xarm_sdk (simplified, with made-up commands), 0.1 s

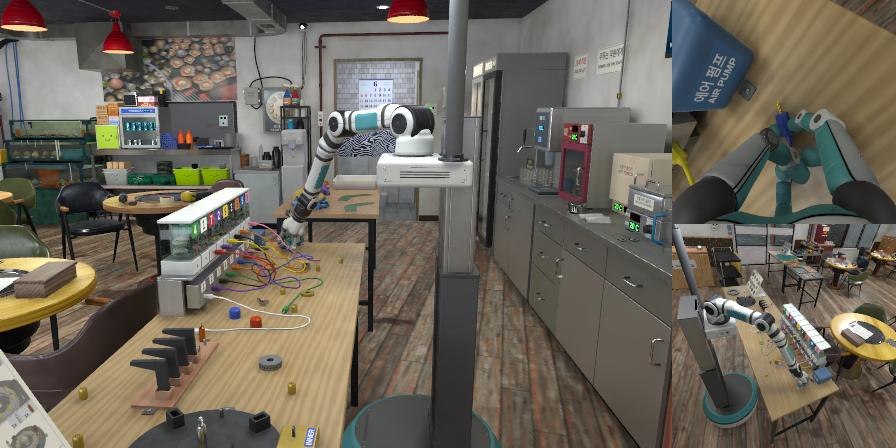R 615 -456 839, 49 -16 -85, -81 26 -52, 39, tips 0 28 100, 13 3 143, 16 22 108, -16 22 108, -11 -3 142. Base. Camera 93 1765 1418, 12 -97 -21, -99 -12 -1
arm.set_servo_cartesian([614.5, -456.2, 839.0, -148.7, 0.1, -107.9])
arm.set_gripper_position(207)
arm.move_thumb(0.0, 27.6, 99.9)
arm.move_index(12.8, 3.3, 143.1)
arm.move_middle(15.7, 22.0, 108.2)
arm.move_ring(-16.2, 21.7, 108.0)
arm.move_little(-10.7, -2.7, 141.5)
base.move(0.0, 0.0, 0.0)

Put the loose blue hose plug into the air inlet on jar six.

arm.set_servo_cartesian([616.3, -452.4, 840.2, -148.8, 0.1, -107.3])
arm.set_gripper_position(206)
arm.move_thumb(0.0, 27.6, 99.3)
arm.move_index(-1.7, 1.8, 134.8)
arm.move_middle(15.3, 22.0, 108.9)
arm.move_ring(-16.1, 22.1, 108.3)
arm.move_little(1.2, 1.1, 133.5)
base.move(0.0, -0.1, 0.0)
